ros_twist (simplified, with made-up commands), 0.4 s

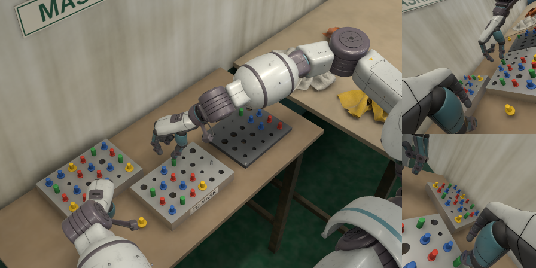R 750 302 918, 10 9 -99, 75 65 13, 12, tips 21 35 154, 23 80 155, 8 55 92. L 648 566 945, 20 -12 -97, -84 49 -23, 11, tips 21 -36 153, 23 -80 155, 9 -54 93. Base. Camera -91 840 2031, 54 -43 -72, -61 -79 1

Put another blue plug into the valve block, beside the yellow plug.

right_twist: {linear: {x: -0.011, y: -0.105, z: 0.024}, angular: {x: -0.01, y: 0.02, z: 0.00}}
right_gripper: {position: 0.011}
right_thumb: {thumb_x: 0.000, thumb_y: 0.000, thumb_z: 0.000}
right_index: {index_x: 0.000, index_y: 0.000, index_z: 0.000}
right_middle: {middle_x: 0.000, middle_y: 0.000, middle_z: 0.000}
left_twist: {linear: {x: 0.000, y: 0.000, z: 0.000}, angular: {x: 0.00, y: 0.00, z: 0.00}}
left_gripper: {position: 0.011}
left_thumb: {thumb_x: 0.000, thumb_y: 0.000, thumb_z: 0.000}
left_index: {index_x: 0.000, index_y: 0.000, index_z: 0.000}
left_middle: {middle_x: 0.000, middle_y: 0.000, middle_z: 0.000}
cmd_vel: {linear: {x: 0.000, y: 0.000}, angular: {z: 0.000}}
